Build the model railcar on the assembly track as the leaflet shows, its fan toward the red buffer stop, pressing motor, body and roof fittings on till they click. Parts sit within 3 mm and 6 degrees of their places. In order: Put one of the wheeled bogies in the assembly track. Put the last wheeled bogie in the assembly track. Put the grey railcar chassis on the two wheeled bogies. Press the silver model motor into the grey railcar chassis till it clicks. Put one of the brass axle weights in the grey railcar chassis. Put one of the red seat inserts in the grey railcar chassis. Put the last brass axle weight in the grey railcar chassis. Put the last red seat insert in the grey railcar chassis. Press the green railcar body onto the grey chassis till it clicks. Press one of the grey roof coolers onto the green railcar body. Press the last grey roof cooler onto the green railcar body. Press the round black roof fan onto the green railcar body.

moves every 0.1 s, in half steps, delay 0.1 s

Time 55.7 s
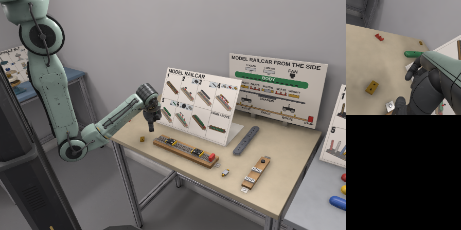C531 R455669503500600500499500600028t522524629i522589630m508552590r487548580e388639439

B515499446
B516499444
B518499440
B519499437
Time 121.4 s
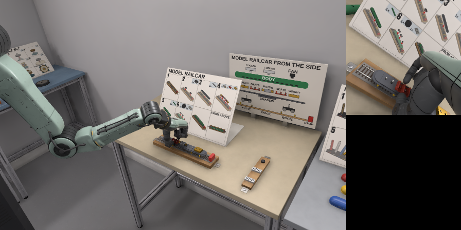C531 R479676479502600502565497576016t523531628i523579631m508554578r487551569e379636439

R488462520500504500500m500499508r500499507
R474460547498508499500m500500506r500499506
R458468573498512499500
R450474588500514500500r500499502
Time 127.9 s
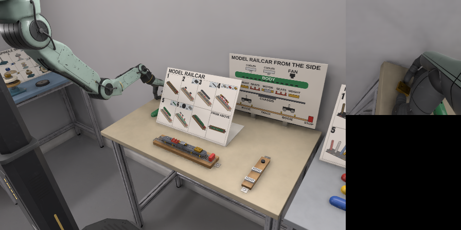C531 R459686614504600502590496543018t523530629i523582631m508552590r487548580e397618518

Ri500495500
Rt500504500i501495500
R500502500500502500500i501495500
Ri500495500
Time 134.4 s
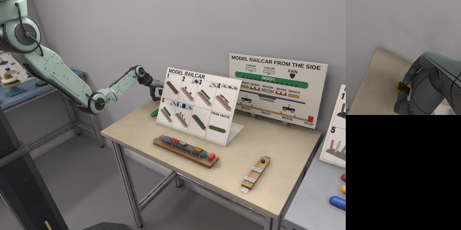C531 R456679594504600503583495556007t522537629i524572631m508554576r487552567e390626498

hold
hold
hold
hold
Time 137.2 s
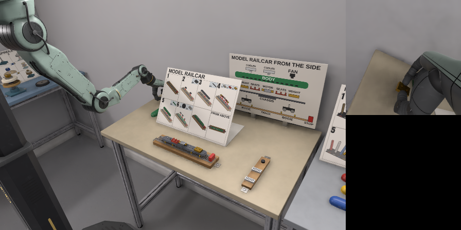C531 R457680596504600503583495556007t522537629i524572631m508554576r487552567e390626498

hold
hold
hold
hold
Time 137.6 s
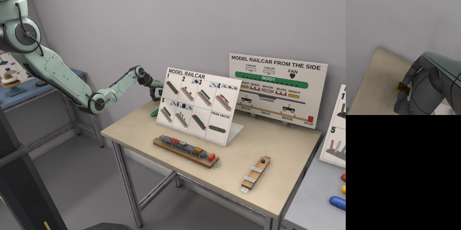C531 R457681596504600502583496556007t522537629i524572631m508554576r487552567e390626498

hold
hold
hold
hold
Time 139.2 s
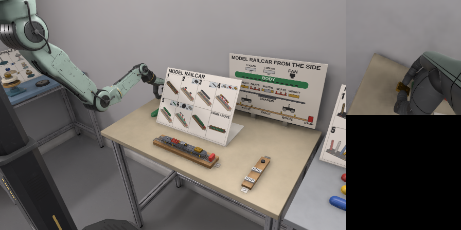C531 R462680602504600503583495556007t522537629i524572631m508554576r487552567e395626504

hold
hold
hold
hold
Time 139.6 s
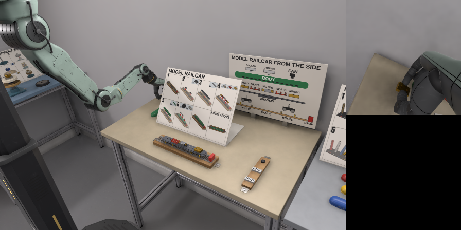C531 R462680602504600503583495556007t522537629i524572631m508554576r487552567e395626504

B496500500
B487500500
B479500501
B479500501
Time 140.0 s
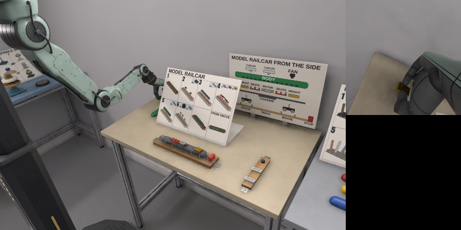C531 R460681600504600502583496556007t522537629i524572631m508554576r487552567e392626501

Rt500505498i501494497 B488500501
hold
hold
hold
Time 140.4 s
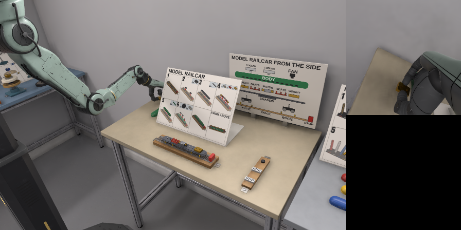C531 R456680596504600503583495556007t522537629i524572631m508554576r487552567e390626498

hold
hold
hold
hold
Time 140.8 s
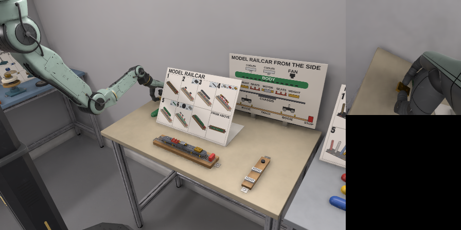C531 R456680596504600503583495556007t522537629i524572631m508554576r487552567e390626498

hold
hold
hold
B507500500
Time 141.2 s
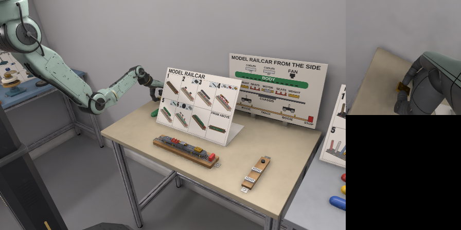C531 R456680596504600503583495556007t522537629i524572631m508554576r487552567e390626498

B517500500
B523500499
B519500499
hold
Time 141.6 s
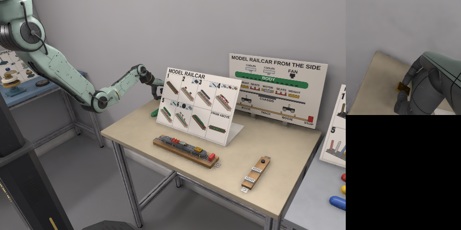C531 R461680602504600503583495556007t522537629i524572631m508554576r487552567e395626504

hold
hold
hold
hold
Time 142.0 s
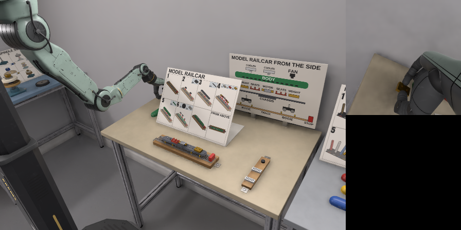C531 R461679601504600503583495556007t522537629i524572631m508554576r487552567e395626504

hold
hold
hold
hold
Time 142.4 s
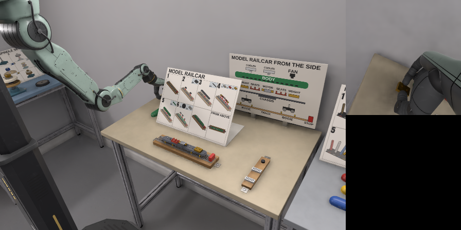C531 R462680602504600503583495556007t522537629i524572631m508554576r487552567e395626505

hold
B498500500
B489500500
B479500501
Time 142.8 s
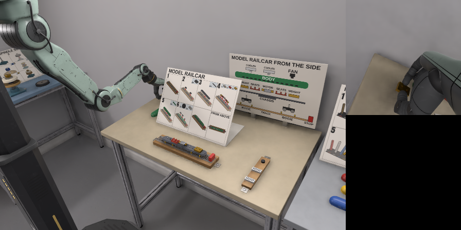C531 R461681602504600502583495556007t522537629i524572631m508554576r487552567e394626503

B477500501
B486500501
hold
hold
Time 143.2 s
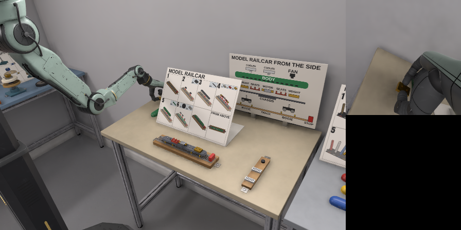C531 R455679595505600503583494556007t522537629i524572631m508554576r487552567e390626498

hold
hold
hold
hold
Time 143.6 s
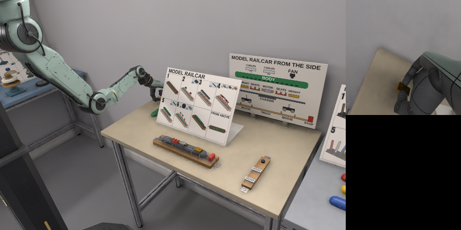C531 R456680596504600503583495556007t522537629i524572631m508554576r487552567e390626498

hold
hold
hold
hold
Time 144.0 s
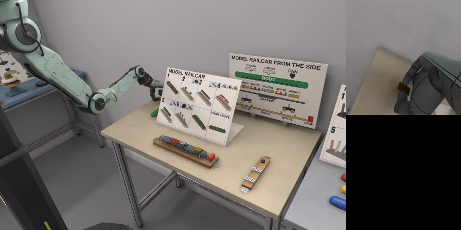C531 R456680596504600503583495556007t522537629i524572631m508554576r487552567e390626498

B505500500
B515500500
B523500499
B521500499
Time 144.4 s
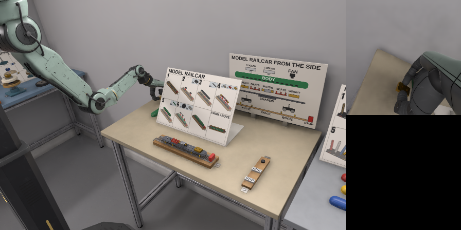C531 R458679599504600503583495556007t522537629i524572631m508554576r487552567e394626503

hold
hold
hold
hold
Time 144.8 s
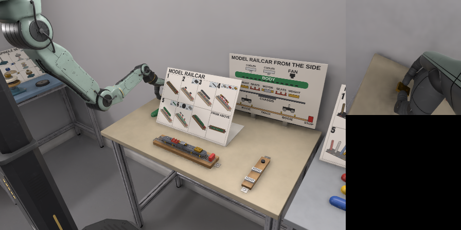C531 R462680602504600503583495556007t522537629i524572631m508554576r487552567e395626505

hold
hold
hold
hold
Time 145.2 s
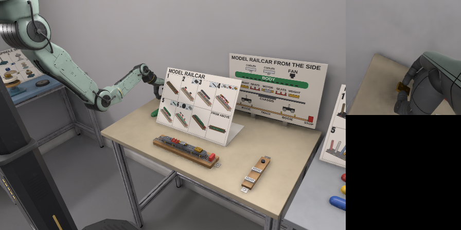C531 R462681603504600502583495556007t522537629i524572631m508554576r487552567e395626505

hold
hold
B499500500
B491500500
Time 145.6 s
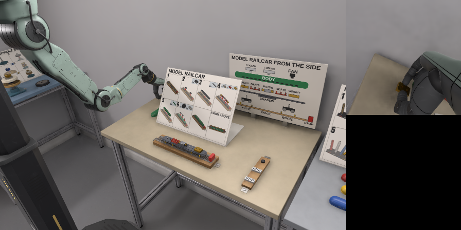C531 R462680602504600503583495556007t522537629i524572631m508554576r487552567e395626504

B481500501
B477500501
B484500501
hold
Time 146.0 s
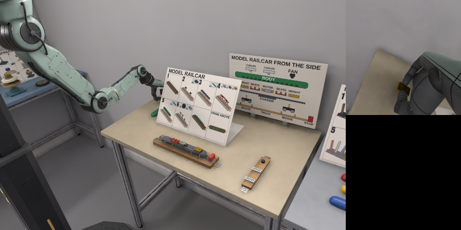C531 R456679596504600503583495556007t522537629i524572631m508554576r487552567e390626498

hold
hold
hold
hold
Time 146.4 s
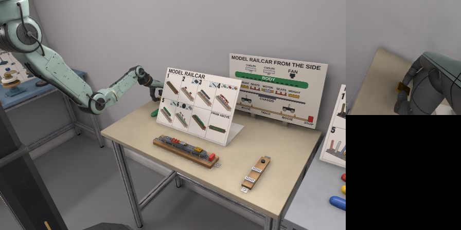C531 R457681597504600502583496556007t522537629i524572631m508554576r487552567e390626498

hold
hold
hold
hold
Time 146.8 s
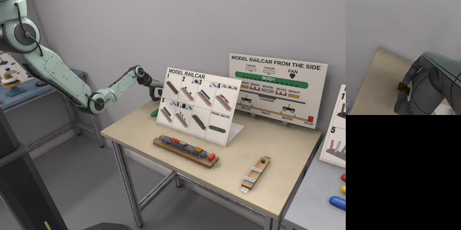C531 R456680596504600503583495556007t522537629i524572631m508554576r487552567e390626498

hold
Rt501505499i501493496 B503500500
B513500500
B522500500
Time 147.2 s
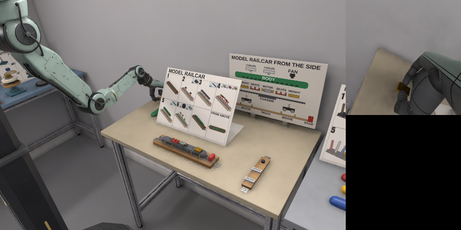C531 R456679596504600503583495556007t522536629i524572631m508554576r487552567e391626500

B522500499
B513500499
hold
hold
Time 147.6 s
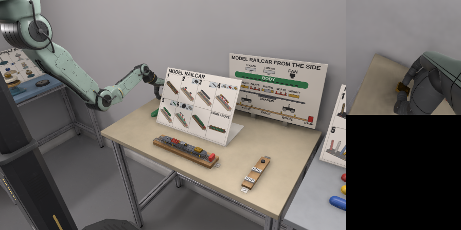C531 R463681604504600502583496556007t523536629i524571631m508554576r487552567e396626505

hold
hold
hold
hold
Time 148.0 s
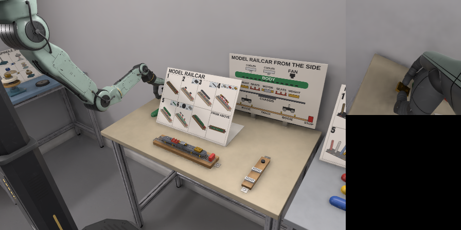C531 R462680602504600503583495556008t523536629i524571631m508554576r487552567e395626505

hold
hold
hold
hold
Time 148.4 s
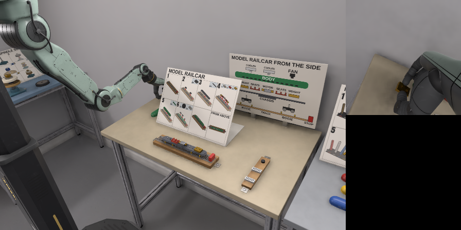C531 R461680602504600503583495556008t523536629i524571631m508554576r487552567e395626505

B494500500
B484500501
B477500501
B480500501
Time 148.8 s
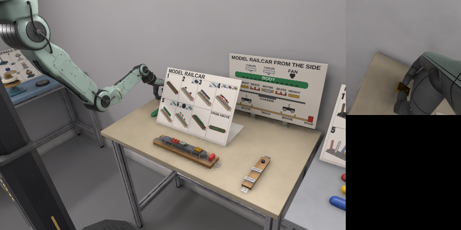C531 R459681600504600502583496556008t523536629i524571631m508554576r487552567e392626500

hold
hold
hold
hold
